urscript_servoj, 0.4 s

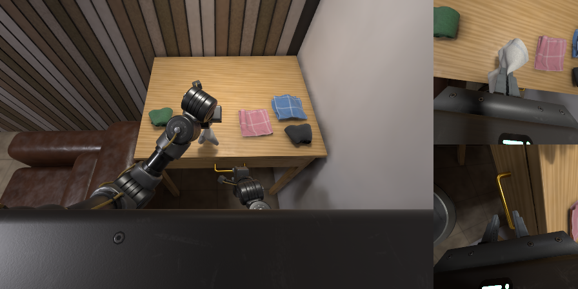R joints -11 5 -39 96 25 -48 -76, 389 -79 780, 57 15 -81, 82 -4 57, 30. L joints 23 0 -40 105 6 -102 34, 526 35 996, 41 -5 -91, -3 -100 4, 2. Torso joints 901. Base. Head 0 62. Camera 114 0 1577, 47 0 -88, 0 -100 0
servoj([-0.1936, 0.0891, -0.6810, 1.6809, 0.4436, -0.8303, -1.3334]) # right
rq_move(186) # right
servoj([0.4038, -0.0062, -0.7066, 1.8251, 0.1122, -1.7860, 0.5895]) # left
rq_move(250) # left
set_torso([0.901])
set_base([0.000, 0.000, 0.0000])
set_head([-0.0003, 1.0816])

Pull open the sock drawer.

servoj([-0.1819, 0.0832, -0.6737, 1.6518, 0.4243, -0.8173, -1.3171]) # right
rq_move(255) # left
set_base([0.000, 0.000, 0.0002])
